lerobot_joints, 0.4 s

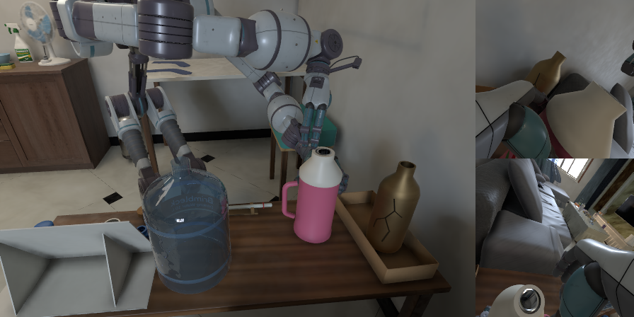R joints 123 -7 -100 77 67 -112 142, 730 209 357, 4 -4 -100, 48 -87 5, 77, tips 21 9 153, 30 107 155, 6 106 155. L joints 38 49 -30 104 -19 -15 144, 744 247 185, 53 -78 -33, -82 -57 1, 110, tips 21 10 153, 29 -121 155, 6 -120 155. Torso joints 334. Camera 1177 -389 696, -70 51 -50, 60 80 -2
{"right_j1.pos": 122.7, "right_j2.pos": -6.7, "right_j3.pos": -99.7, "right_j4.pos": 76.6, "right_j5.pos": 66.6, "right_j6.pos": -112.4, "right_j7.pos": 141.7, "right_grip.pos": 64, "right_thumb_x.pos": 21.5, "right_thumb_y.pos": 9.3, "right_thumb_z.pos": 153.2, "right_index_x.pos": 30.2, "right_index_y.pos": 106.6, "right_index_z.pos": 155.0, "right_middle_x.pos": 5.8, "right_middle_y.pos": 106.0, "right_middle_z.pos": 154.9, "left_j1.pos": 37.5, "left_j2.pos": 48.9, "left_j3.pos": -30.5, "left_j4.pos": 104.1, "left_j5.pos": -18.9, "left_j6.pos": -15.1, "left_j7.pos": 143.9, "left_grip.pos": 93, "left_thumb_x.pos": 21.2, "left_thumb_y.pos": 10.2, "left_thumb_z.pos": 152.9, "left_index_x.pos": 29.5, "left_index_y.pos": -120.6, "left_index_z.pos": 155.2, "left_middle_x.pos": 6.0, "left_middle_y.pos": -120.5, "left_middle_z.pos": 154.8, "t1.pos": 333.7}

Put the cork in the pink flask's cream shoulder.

{"right_j1.pos": 125.7, "right_j2.pos": 7.7, "right_j3.pos": -106.6, "right_j4.pos": 109.5, "right_j5.pos": 49.3, "right_j6.pos": -101.2, "right_j7.pos": 126.3, "right_grip.pos": 65, "right_thumb_x.pos": 21.4, "right_thumb_y.pos": 8.7, "right_thumb_z.pos": 153.1, "right_index_x.pos": 30.4, "right_index_y.pos": 106.6, "right_index_z.pos": 155.0, "right_middle_x.pos": 5.9, "right_middle_y.pos": 106.6, "right_middle_z.pos": 154.9, "left_j1.pos": 37.6, "left_j2.pos": 48.8, "left_j3.pos": -30.6, "left_j4.pos": 104.0, "left_j5.pos": -18.9, "left_j6.pos": -15.2, "left_j7.pos": 143.9, "left_grip.pos": 80, "left_thumb_x.pos": 22.4, "left_thumb_y.pos": -24.6, "left_thumb_z.pos": 157.2, "left_index_x.pos": 29.3, "left_index_y.pos": -93.6, "left_index_z.pos": 157.2, "left_middle_x.pos": 5.7, "left_middle_y.pos": -106.3, "left_middle_z.pos": 154.6, "t1.pos": 335.4}
